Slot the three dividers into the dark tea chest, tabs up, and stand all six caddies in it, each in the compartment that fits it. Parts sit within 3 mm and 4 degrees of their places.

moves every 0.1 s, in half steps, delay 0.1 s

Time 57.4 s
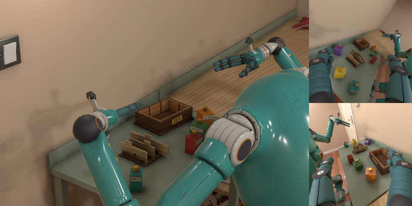C524 R569672696418524448449511585126t500425646i512574647m488574647e660709695 L469663585519528594592462493126t500575645i512426647m488426647e494705500

hold
R500494500e486506501 L500492500
R502478499501500502500e465508503 L502476499e502478499
R502462499e458498504 L502462499501500502500e502462499
R500456500e461486504 L500458500e503456498
R498464501e466482501 L500466500e505458496
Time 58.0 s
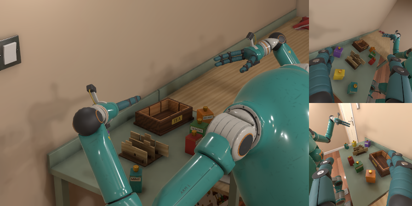C524 R569666696418524448449510585126t500425646i512574647m488574647e654710696 L470657585519527594593463493126t500575645i512426647m488426647e494700500

R498480501e472492499 L498482501499500498500e505472496
R500496500499500498500e482502499 L498498501
R500502500e491504502
hold
hold
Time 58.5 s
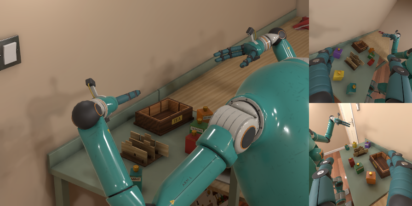C524 R569663696418524448449512585126t500425646i512574647m488574647e648708695 L469654585519528594592462493126t500575645i512426647m488426647e495695499

hold
B500501500
B499503500
B498507500
B497512500
B496516500
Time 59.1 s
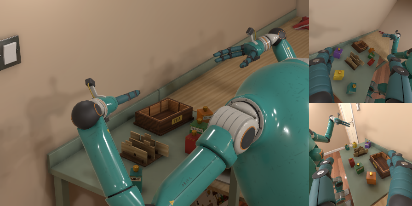C524 R568663695418524448449512585126t500425646i512574647m488574647e647708694 L469653584519528594592462493126t500575645i512426647m488426647e495695498

R499498498 B495520500
B494523500
B493526500
B492529500
B491532500
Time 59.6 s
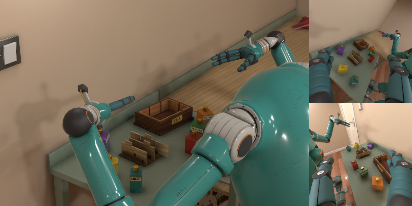C524 R564663684418524448449512585126t500425646i512574647m488574647e644708683 L465653573519528594592462493126t500575645i512426647m488426647e491695486

B491534500
B491535500
B491536500
B490537500
B490537500
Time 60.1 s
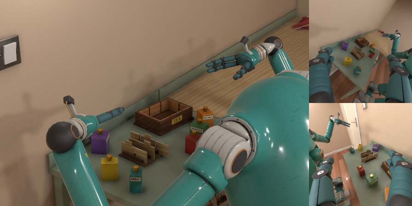C524 R558663665418524448449511585126t500425646i512574647m488574647e637708664 L459653554519528594592462493126t500575645i512426647m488426647e485694468

B490537500
B490536500
B491535500
L500500500 B491533500
B492532500
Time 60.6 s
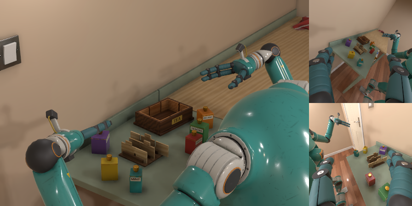C524 R551663645418524448449511585126t500425646i512574647m488574647e631708644 L452653534519528594592462493126t500575645i512426647m488426647e478694448

B492529500
B493526500
B494523500
B495520500
B496516500
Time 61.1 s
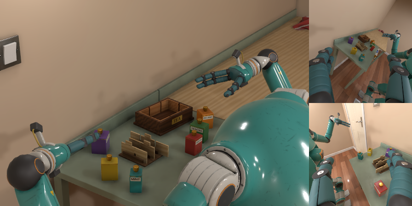C524 R546663630418524448449511585126t500425646i512574647m488574647e625708629 L447653519519528594592462493126t500575645i512426647m488426647e473695433

B497512500
B498508500
hold
hold
hold
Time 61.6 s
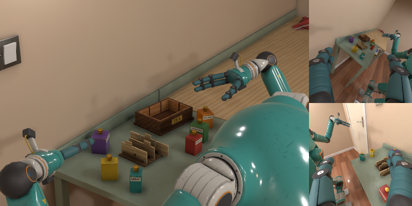C524 R544662624418524448449511585126t500425646i512574647m488574647e623708623 L445653513519528594592462493126t500575645i512426647m488426647e471695427

hold
hold
hold
hold
R494500499
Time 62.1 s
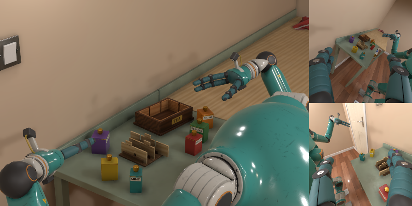C524 R544663624418524448449511585126t500425646i512574647m488574647e624708624 L445653513519528594592462493126t500575645i512426647m488426647e471695427

R488500497499498498500
R481498491496496495500
R474498489495494494500e479494518
R469498488497492492500e468496521
R464498485497492492500e466492525
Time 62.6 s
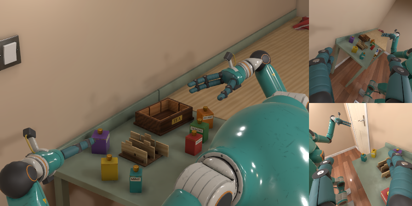C524 R539662622421525444447515583126t500425646i512574647m488574647e621707626 L445653513519528594592462493126t500575645i512426647m488426647e471695427

R457498479497492490500e466488528
R452498476498492487500e463484530
R450498472497492485500e458478531
R446500470498492484500e455476533
R445500466500494483500e451470534
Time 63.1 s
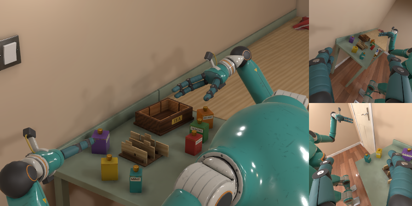C524 R527662615429533437442524578126t500425646i512574647m488574647e610703634 L445653513519528594592462493126t500575645i512426647m488426647e471694427

R445500463502494479500e449464535
R445504463503496478500e449458535
R445506463505498476500e451456534
R448508464507500475500
R451510467508504474500
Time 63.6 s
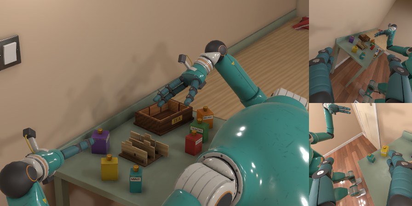C524 R511663605441549435445534576126t500425646i512574647m488574647e596693644 L445653513519528594592462493126t500575645i512426647m488426647e471695427

R453514470511508474500
R457518475514510475500e461436524
R461520481514514475500e469430523
R466520491515518477500e471432519
R467520499516520478500e473432515
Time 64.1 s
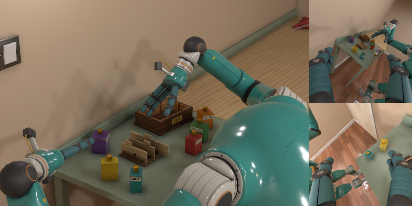C524 R499669598451570448461536585126t500425646i512574647m488574647e584675651 L445653513519528594592462493126t500575645i512426647m488426647e471694427

R470522510517524480500e481428511
R474520519517526483500e490430510
R480518527518530484500e493432508
R483516535518532487500e498434504
R487514542517532490500e503434500
